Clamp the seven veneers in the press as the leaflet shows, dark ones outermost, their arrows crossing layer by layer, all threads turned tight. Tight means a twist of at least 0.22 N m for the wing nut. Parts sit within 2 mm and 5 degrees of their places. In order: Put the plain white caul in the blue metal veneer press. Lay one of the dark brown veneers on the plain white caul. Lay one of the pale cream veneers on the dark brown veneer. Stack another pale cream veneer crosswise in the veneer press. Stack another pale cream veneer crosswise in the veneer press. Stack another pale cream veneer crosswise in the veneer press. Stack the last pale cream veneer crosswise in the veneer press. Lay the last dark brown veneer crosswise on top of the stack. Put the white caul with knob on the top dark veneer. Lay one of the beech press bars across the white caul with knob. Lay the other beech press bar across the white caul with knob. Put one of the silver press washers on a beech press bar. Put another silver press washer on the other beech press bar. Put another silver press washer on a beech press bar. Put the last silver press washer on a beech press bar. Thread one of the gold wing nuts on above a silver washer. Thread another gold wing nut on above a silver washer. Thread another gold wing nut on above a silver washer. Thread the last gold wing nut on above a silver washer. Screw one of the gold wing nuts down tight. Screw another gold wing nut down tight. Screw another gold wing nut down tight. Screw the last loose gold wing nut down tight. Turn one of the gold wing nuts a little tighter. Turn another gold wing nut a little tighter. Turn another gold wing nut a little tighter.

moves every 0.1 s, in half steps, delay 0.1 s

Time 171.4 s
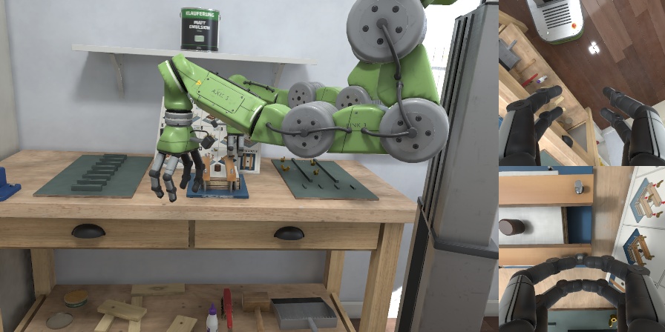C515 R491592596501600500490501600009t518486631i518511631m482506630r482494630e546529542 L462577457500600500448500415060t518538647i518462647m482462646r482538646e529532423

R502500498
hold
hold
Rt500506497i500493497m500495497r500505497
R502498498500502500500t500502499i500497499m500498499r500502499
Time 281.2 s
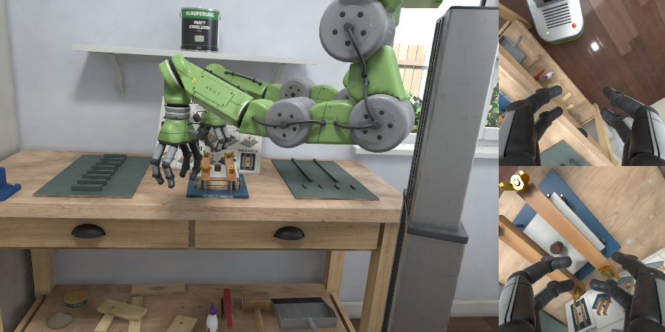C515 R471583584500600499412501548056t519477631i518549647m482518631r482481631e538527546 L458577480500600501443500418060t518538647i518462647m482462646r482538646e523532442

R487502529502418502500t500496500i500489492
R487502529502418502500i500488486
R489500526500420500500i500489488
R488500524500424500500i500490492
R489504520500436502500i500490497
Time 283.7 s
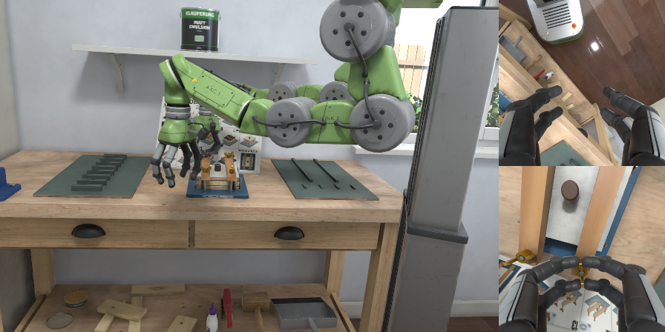C515 R465591593500600500403500476000t519491632i518507631m482508632r482491631e531529552 L458577480500600501443500418060t518538647i518462647m482462646r482538646e523532442

R502500498500590500500t499517485i500476478m500474477r500525480
R502496498500592502500t499518485i500475478m500473476r500526479
R502496498500592502500t500518486
R502496498500594500500
R502496498500594500500
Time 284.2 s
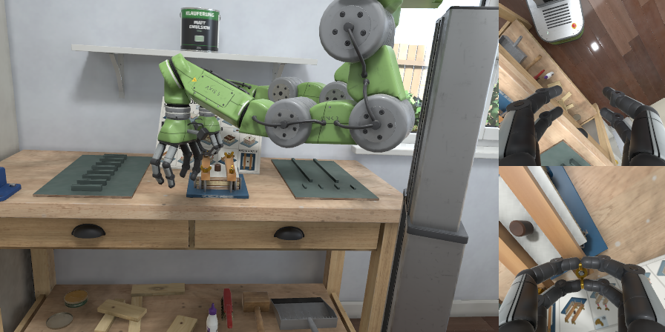C515 R465591593500600500414500551000t518492630i518506630m482508630r482493629e531526552 L458577480500600500443500418060t518538647i518462647m482462646r482538646e523532442

R502496498500586500500
R502496498500554500500
hold
hold
hold
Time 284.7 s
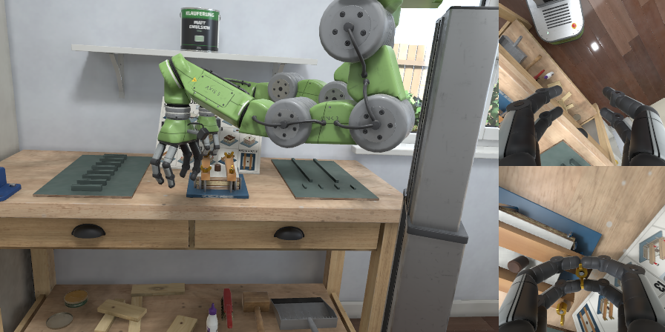C515 R465591593500600500449500586000t519492630i518506630m482508630r482493629e531523552 L458577480500600500443500418060t518538647i518462647m482462646r482538646e523532442

hold
R502496498500502500500
R501494496
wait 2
R501494496500512500500m500472475r500526480
R501494496500524500500
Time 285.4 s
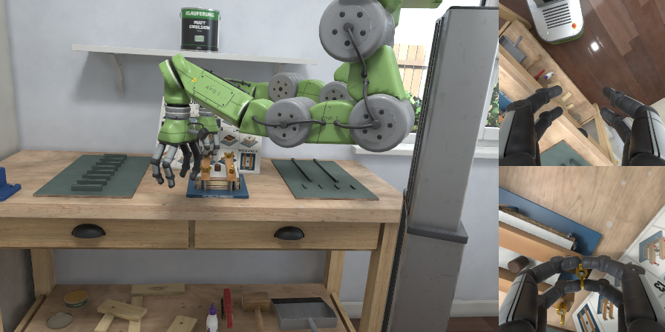C515 R465591593500600500449500586000t519492630i518507630m482508631r482493629e531523552 L458577480500600500443500418060t518538647i518462647m482462646r482538646e523532442

R501494496500534500500
R501494496500540500500
R501494496500542500500
R501494496500542500500
R501494496500544500500
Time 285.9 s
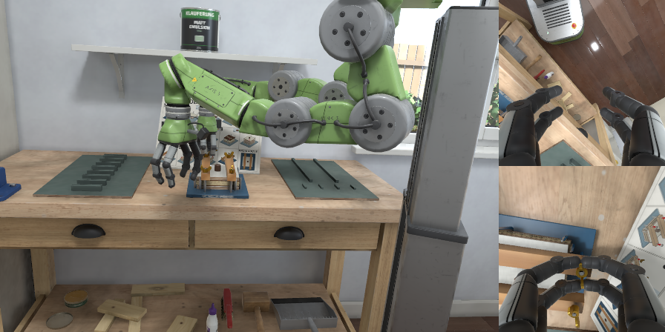C515 R465591593500600500477500597000t519492630i518507630m482508631r482493630e531521552 L458577480500600500443500418060t518538647i518462647m482462646r482538646e523532442

R501494496500544500500
R501494496500542500500
R501494496500542500500
R501494496502542500500
R501494496502544502500
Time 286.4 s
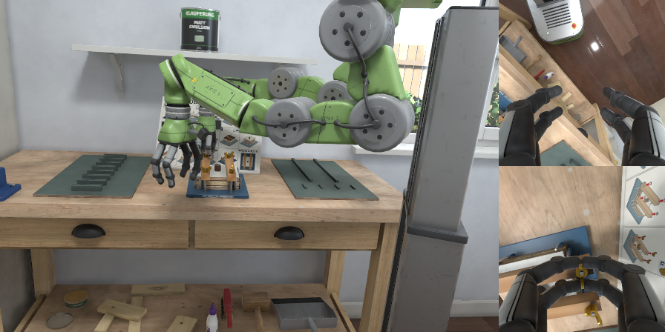C515 R465591593501600500516500599000t519492630i518507630m482508631r482493630e530519553 L458577480500600500443500418060t518538647i518462647m482462646r482538646e523532442

R501494496500544502500
R501494496500542500500
R501494496500542500500
R501494496500544500500m500472473r500525480
R501494496500544500500
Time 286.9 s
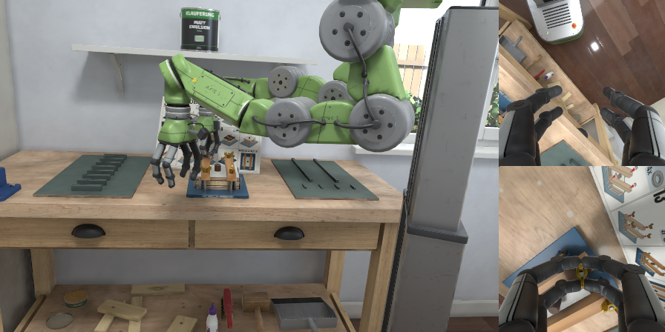C515 R465591593501600500556500583000t519492630i518506630m482509631r482494630e530518553 L458577480500600500443500418060t518538647i518462647m482462646r482538646e523532442

R501494496500542502500r500523481
R502496498500486500500i500477479r500522482
R504496497r500520484
Ri500476479m500469472r500522482
hold
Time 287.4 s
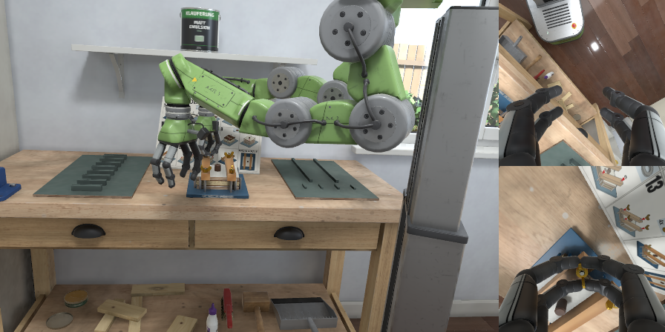C515 R465591593501600500559499580000t519491630i518506630m482510631r482494630e530519553 L458577480500600500443500418060t518538647i518462647m482462646r482538646e523532442

hold
R501496496500518502500
R501496496500532502500
R502496498498524502500
hold
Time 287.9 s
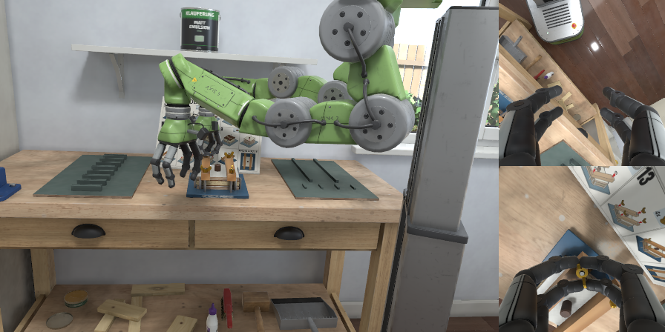C515 R465591593500600500569500573000t519489631i518504630m482512631r482496629e530518552 L458577480500600500443500418060t518538647i518462647m482462646r482538646e523532442

Ri500478480r500521484e502522498
Re502522498
hold
hold
Rt499516489i500482485m500474480r500516488
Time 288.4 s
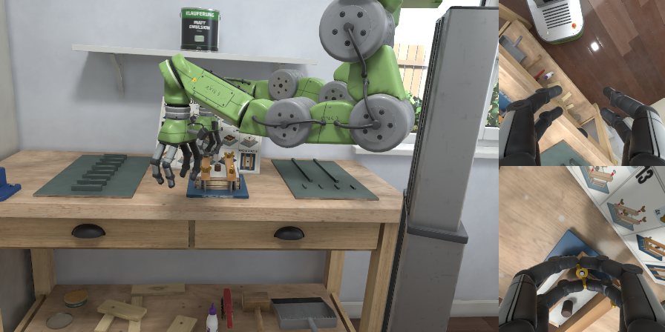C515 R465591593500600500569500572000t519489631i518504630m482512631r482496630e531521553 L458577480500600500443500418060t518538647i518462647m482462646r482538646e523532442

R501496496500508500500t500506497i500493496m500489495r500506497
Rt500499500i500501500m500499500r500499500
R501492496500502502500t500499500m500500501
R503472491500492502500t500499500i500503500m500500499r500497500
R503454485502478500500t500498499i500503500m500501499r500497500
R505466471502450500500t500495499i500508500m500503498r500492500
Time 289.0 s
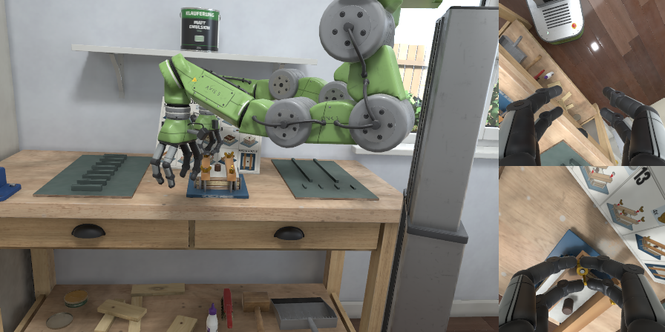C515 R465589593499600500568501573003t519487631i518506631m482515633r482495630e531520552 L458577480500600500443500418060t518538647i518462647m482462646r482538646e523532442

R505488460500424500500t500494499i500512500m500506499r500488500
R504498457500412498500t500497500m500504500
R505498459500410498500m500502500r500493501
R505500459500410500500
R505500459500412500500
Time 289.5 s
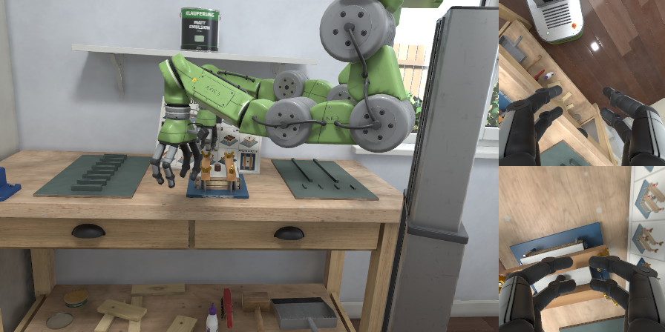C515 R466584583500600500506500600021t519481631i518518630m482518631r482483630e534522546 L458577480500600501443500418060t518538647i518462647m482462646r482538646e523532442

R506500456500412498500
R504498457500410498500
R504498457500410500500
R505498459500410500500
R505500459500410500500
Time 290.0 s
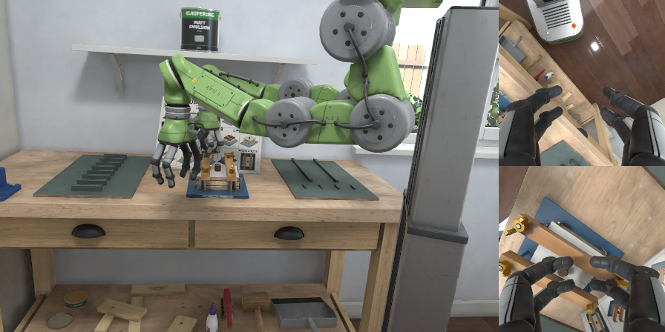C515 R467584571499600501423499564021t519482631i518519631m482518631r482482631e539528539 L458577480500600501443500418060t518538647i518462647m482462646r482538646e523532442

R505500459500410498500
R504500457500410498500
R505500459500410500500
R505500459500410500500
R504498457500410498500
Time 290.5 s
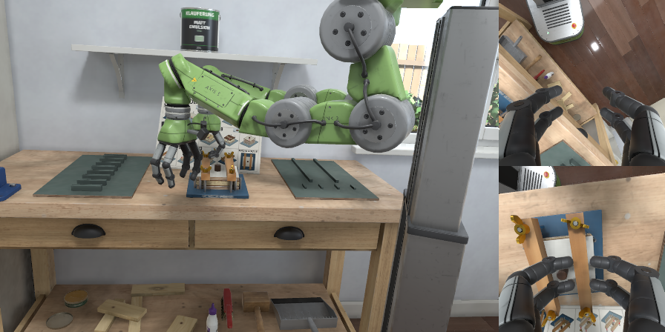C515 R468584560499600501402499482021t519482631i518519631m482518631r482482631e541532534 L458577480500600501443500418060t518538647i518462647m482462646r482538646e523532442

R505498459500410498500
R505500460500412500500
R505500460500414500500
R503498463500420498500
R503504471500438498500
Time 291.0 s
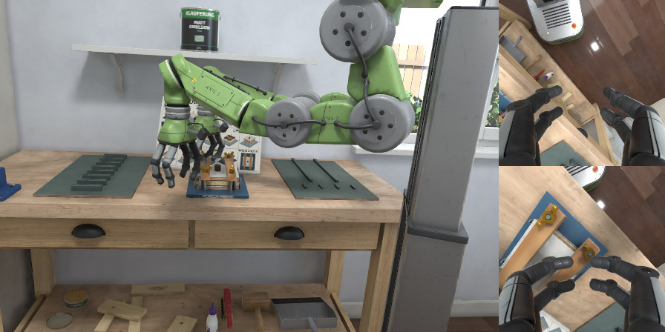C515 R469584549499600501448500415021t519482631i518519631m482518631r482482631e543536530 L458577480500600501443500418060t518538647i518462647m482462646r482538646e523532442

R502510479500460500500
R504508489498480500500
R504502497
hold
hold
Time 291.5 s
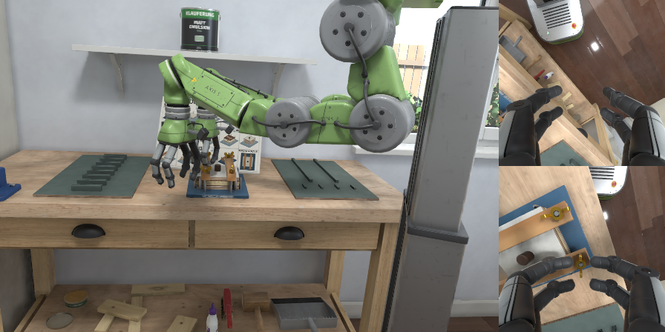C515 R469586545500600500472500404021t519482631i518519631m482518631r482482631e544537529 L458577480500600501443501418060t518538647i518462647m482462646r482538646e523532442

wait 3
R502500502
hold
R502500500
hold
hold
R504506499t500504500i500497500m500497500r500503500
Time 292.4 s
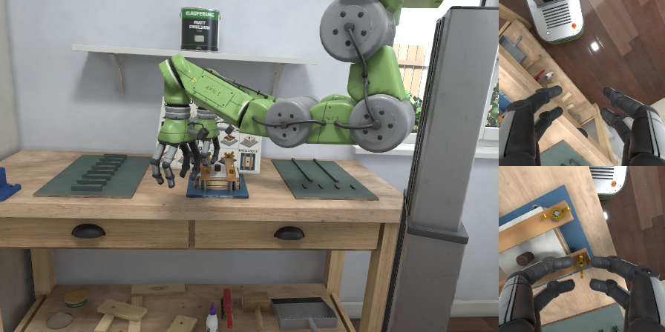C515 R469586545500600500472500404021t519482631i518519631m482518631r482482631e544537529 L458577480500600501443500418060t518538647i518462647m482462646r482538646e523532442

R506516499502498500500t500506500i500495500m500495500r500505500
R504520499m500495500r500505500
R502516500t500504500i500495500m500494500r500505500
R502510500t500503500i500495500m500494500r500505500
R502502500500502502500i500495500m500494500r500505500
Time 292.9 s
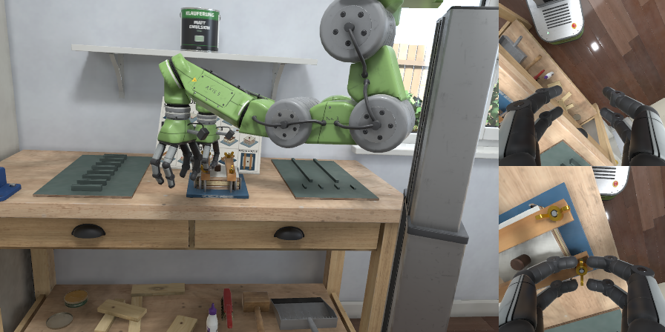C515 R469591545500600500472500404009t519488631i518513631m482512631r482487631e544540529 L458577480500600501443500418060t518538647i518462647m482462646r482538646e523532442

R502498500500518502500t500503500i500495500m500494500r500505500
R502498500500538500500t500504500i500495500m500497500r500505500
R502498500500562500500t500499500i500495500m500499499r500505500
R502500500500582500500t500503497i500495497m500491495r500506497
R502500500500592500500t500512491i500485489m500479485r500515488
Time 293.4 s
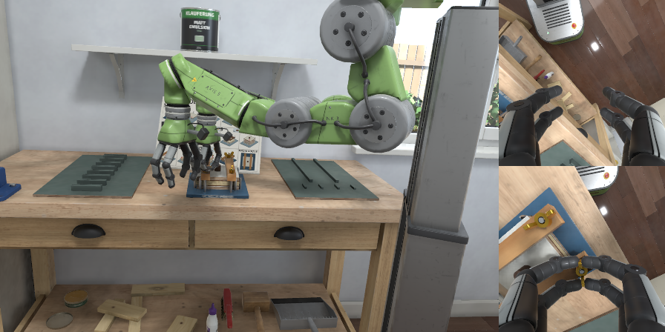C515 R469591545500600501440500420002t519488632i518506631m482511633r482494631e544537529 L458577480500600501443501418060t518538647i518462647m482462646r482538646e523532442

R504500499500594500500t500520485i500478480m500470475r500523479
R504498499500594502500t500520484i500476479m500469473r500525477
R502498500500594502500t499519485m500471475
R502498498498594502500t499518486
R502498498498594500500
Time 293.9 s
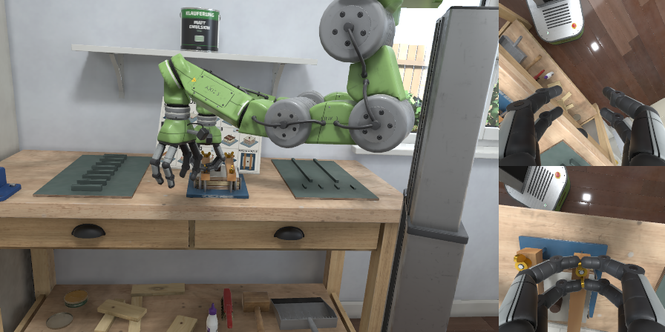C515 R469591545500600501400500496000t519491630i518506630m482509631r482493630e545533529 L458577480500600501443500418060t518538647i518462647m482462646r482538646e523532442

R502498498500594500500e496490501
R502498498500594500500
R502498498500594502500
R500498498500594502500
R500498498500594500500
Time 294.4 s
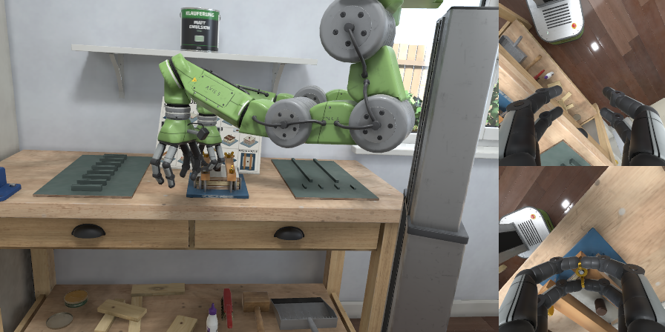C515 R470591545500600500434499575000t518491630i518506630m482509631r482494630e545529529 L458577480500600501443500418060t518538647i518462647m482462646r482538646e523532442

R500498498500594500500
R500498498500586500500
R500498498500574502500
R500498498500560502500
R500498500500546500500
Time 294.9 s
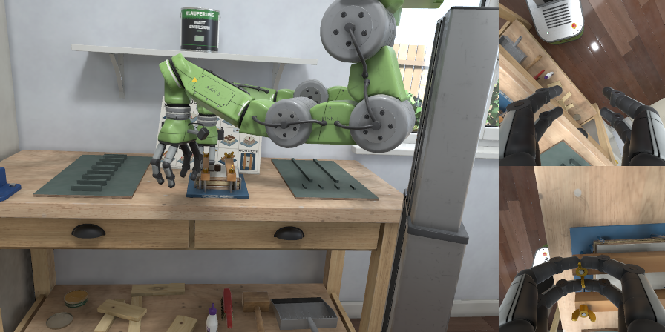C515 R470591545500600500499500600000t518491630i518506630m482509631r482494630e545526529 L458577480500600501443500418060t518538647i518462647m482462646r482538646e523532442

R498498500500526500500
Rt500520485i500477481r500523479
hold
hold
R502500500500500500500
